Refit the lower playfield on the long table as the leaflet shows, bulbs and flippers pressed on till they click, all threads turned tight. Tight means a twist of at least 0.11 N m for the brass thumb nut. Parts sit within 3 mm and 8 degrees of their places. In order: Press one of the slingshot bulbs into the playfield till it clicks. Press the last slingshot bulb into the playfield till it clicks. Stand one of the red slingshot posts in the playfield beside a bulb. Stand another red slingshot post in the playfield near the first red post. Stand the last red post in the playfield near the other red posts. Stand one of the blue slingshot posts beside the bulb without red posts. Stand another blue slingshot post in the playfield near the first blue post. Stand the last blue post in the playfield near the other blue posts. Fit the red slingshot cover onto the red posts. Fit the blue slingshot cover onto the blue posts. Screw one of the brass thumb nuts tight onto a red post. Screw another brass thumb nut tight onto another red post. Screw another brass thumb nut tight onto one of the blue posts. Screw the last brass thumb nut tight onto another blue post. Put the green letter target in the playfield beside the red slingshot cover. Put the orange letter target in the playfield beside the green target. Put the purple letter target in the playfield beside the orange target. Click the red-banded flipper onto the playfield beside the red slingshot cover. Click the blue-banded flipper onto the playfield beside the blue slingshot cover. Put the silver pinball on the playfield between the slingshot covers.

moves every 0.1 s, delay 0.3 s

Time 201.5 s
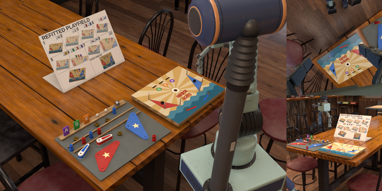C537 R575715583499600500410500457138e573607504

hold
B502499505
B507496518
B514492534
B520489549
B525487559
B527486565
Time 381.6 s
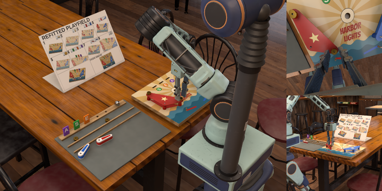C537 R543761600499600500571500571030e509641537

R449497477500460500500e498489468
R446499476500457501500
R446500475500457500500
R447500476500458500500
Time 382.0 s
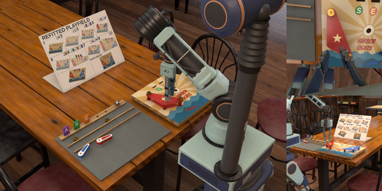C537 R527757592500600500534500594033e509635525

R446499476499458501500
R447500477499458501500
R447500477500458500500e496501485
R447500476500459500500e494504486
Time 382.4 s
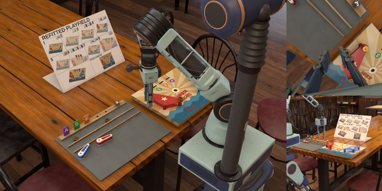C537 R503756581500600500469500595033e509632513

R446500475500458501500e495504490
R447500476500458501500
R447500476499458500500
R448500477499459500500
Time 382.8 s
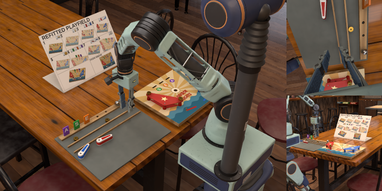C537 R480756570500600500418500557033e508632507

R453499480500464501500
R463500483500472501500
R472500487500478501500
R479500491500483501500
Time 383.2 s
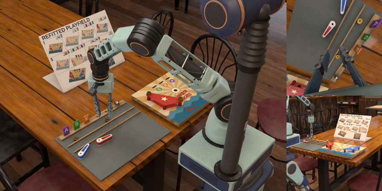C537 R457756559501600500400501497033e504636504

R480500491499484501500
R478501490499483501500
R477502491500483500500
R478504490500483500500e492513498
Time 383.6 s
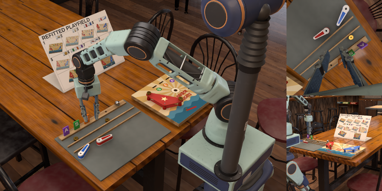C537 R445756553500600500407500464033e502639504

R479504491500483501500
R482505492500486500500
R485506494500488500500
R488509494500490501500
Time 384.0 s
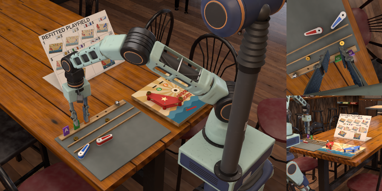C537 R435757548500600500419500441033e498644505

R492509496500494501500
R496509498500497500500
R498506500
R500503500
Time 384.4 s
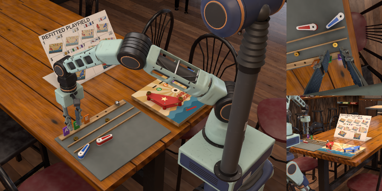C537 R429760545500600500431500428033e496648506

R500501500
hold
hold
R500505500
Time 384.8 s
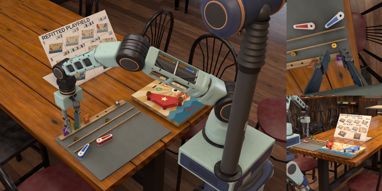C537 R428763545500600500432500427033e494650506

R500512500
R500520500
R500524500
R500522500
R499517500
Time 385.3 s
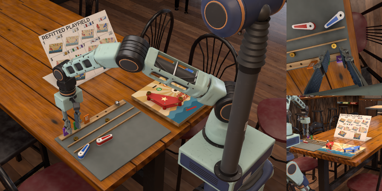C537 R428765545500600500432500427033e494652506

R499512500
R500507499
R500503499
hold
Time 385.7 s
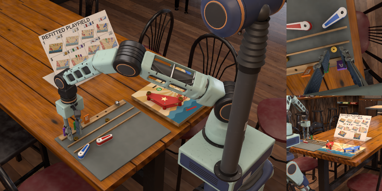C537 R428775545500600500432500427033e491657508

hold
R500500501500500500482
hold
R500500500
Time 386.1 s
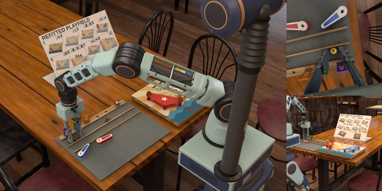C537 R428777545500600500432500427033e491658508

hold
hold
R500500500500500500494
hold
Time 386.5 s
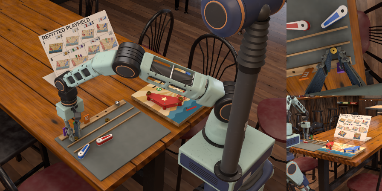C537 R428777545500600500432500427019e491658508

hold
R500492500
R500482500
R501468500
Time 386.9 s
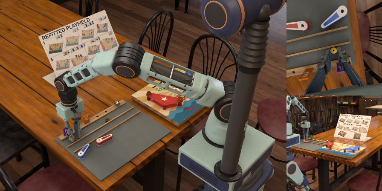C537 R428777545500600500432500427019e491658508

R502459501
R510460508500496500500e513475498
R521469518500491500500
R533481530500485499500
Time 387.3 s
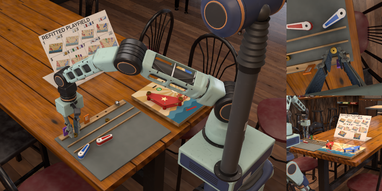C537 R428769545499600500432500427018e493653507

R544489539500480499500
R548496541499479499500
R549499543500479499500
R548501543500478500500e520486527
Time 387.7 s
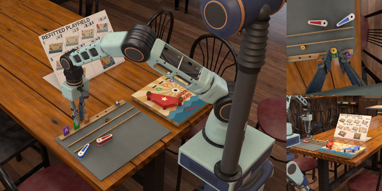C537 R437755553499600500443500418018e500642509

R548500542500478500500e520489527
R549500543500478499500e521491528
R549500543500478499500e522493529
R549500543500478500500e522494529
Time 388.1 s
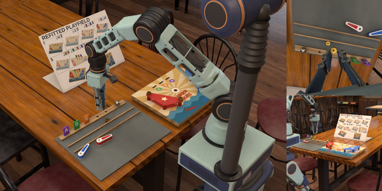C537 R458754572499600500472500404018e509633522

R549500543500477500500
R548500542500478500500
R548500542501478499500
R549500543501478499500
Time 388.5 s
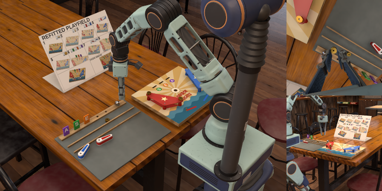C537 R479754591499600500505500400018e519630535

R548500543500478500500
R549501543500478500500
R549501543501478500500e525509527
R548500542501478500500e525511526
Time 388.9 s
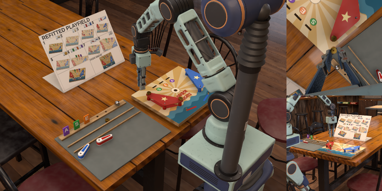C537 R500754611500600500538500408018e530630548

R547500541500479500500e526513526
R546500540501480500500e526515525
R540501536501481500500
R537500532501483500500
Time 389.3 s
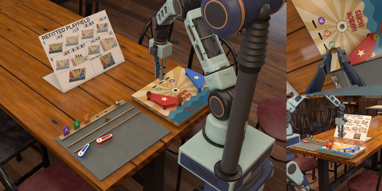C537 R521754630499600500567500425018e542634561

R534500530500485500500
R532502528500486500500
R529504526501487500500
R523505521501489500500
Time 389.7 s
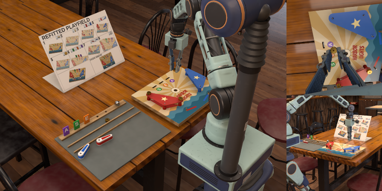C537 R540754647499600500585500448018e553641572

R517506515501492499500
R511507510501495499500
R505506505
R502504501500499500500
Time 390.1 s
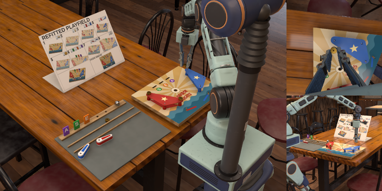C537 R553756658499600500594501466018e562649579

hold
hold
R499501501
R498503502
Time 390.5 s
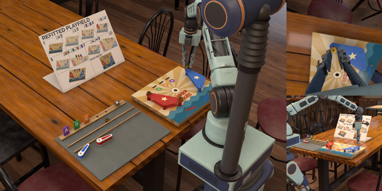C537 R556758661500600500596500471018e563653581

R498505501
R499506500
R500507500
R500507500
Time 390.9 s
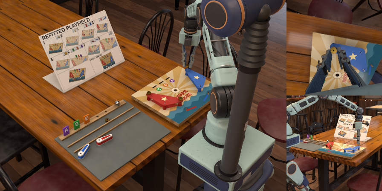C537 R555759661500600500596500471018e563653581

R500506500
R500504500
R500502500
hold
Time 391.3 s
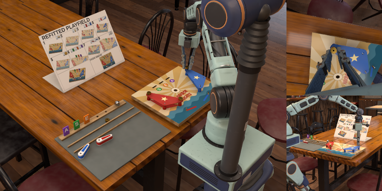C537 R555762661500600500596500471018e563655582

hold
R498501501500524500500
R497501502500549500500
R497501502500557500500e483505500
R497501503500558500500
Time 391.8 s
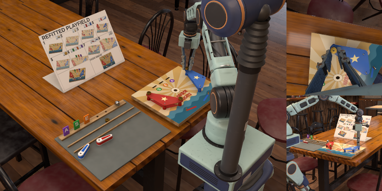C537 R555763661500600500596500471018e563655582

R498501504500557500500
R498501504500556500500
R499501504500557500500
R500501504500557499500
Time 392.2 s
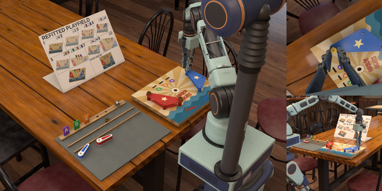C537 R554763662499600500545500411018e557657582

R501501504500557499500
R501501504500558500500e488509500
R502501504501558500500
R503501503501558499500
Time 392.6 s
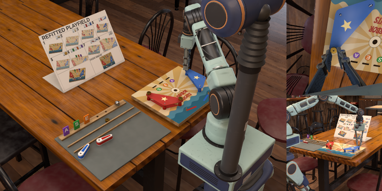C537 R554763663499600500462499407018e553660582

R503501502501556499500
R503501502501556499500
R504501501500557500500
R504501500500558500500
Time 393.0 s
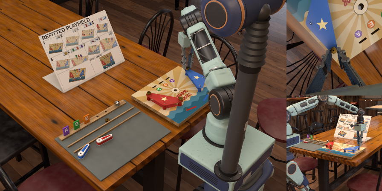C537 R555763664499600500404499471018e549663582

R503501499501558499500
R503501499501557499500e488505498
R502501498500556499500
R502501498500557499500
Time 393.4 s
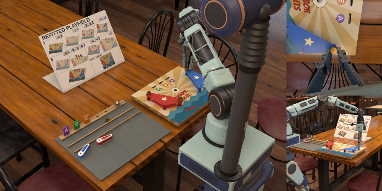C537 R557763664499600499416499554019e546665582

R501500497500557499500
R500500497500557499500
R500500497500558500500e489507498
R499500497500554500500
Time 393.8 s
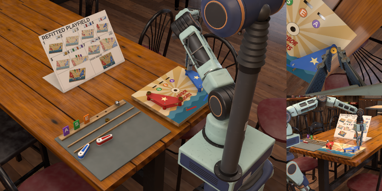C537 R557763663499600500487500599019e541667581

R499500499500533499500
R500500500500511499500
hold
R501500500500500500500
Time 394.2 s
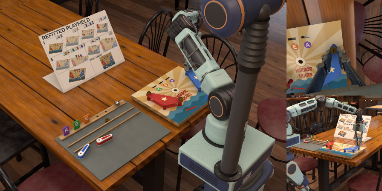C537 R557763662499600500566500575019e537669580

R501500500500500500511
hold
hold
hold
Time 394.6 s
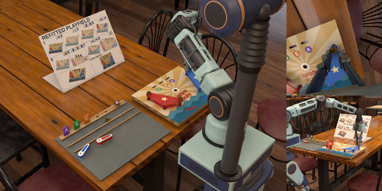C537 R557763662500600500573500568018e537669580

R500501500500496500500
R500501501500476500500
R501501503500454500500
R501500504500445500500
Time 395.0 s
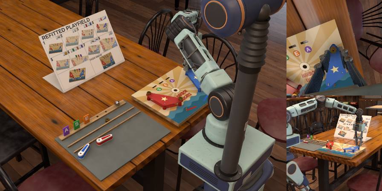C537 R557763662500600500573500569030e537669580

R499500503500444500500e508496503
R499500503500443500500
R498500503499442500500
R499500502499443500500e508498502
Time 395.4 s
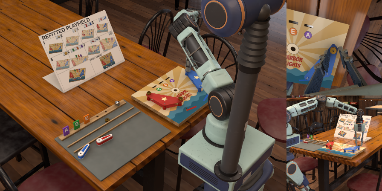C537 R557763663500600500514500599030e540668581

R498500501500443501500
R497500501500444501500
R498499501500443500500
R498500500500442500500
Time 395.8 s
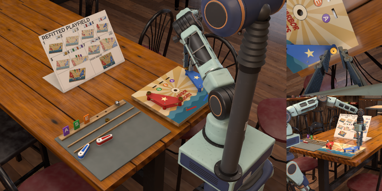C537 R557764664500600500433500574030e543666582

R498500499500443500500e506495500
R498500499500443500500
R498500499500443500500
R500500499500442500500
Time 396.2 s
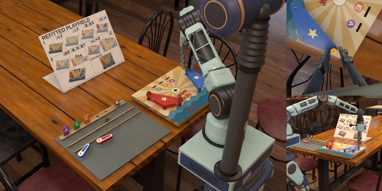C537 R556763664500600500400500496030e547663582

R500500498500442500500
R500500498499443500500e508496501
R500500499499443500500
R500500499500443500500
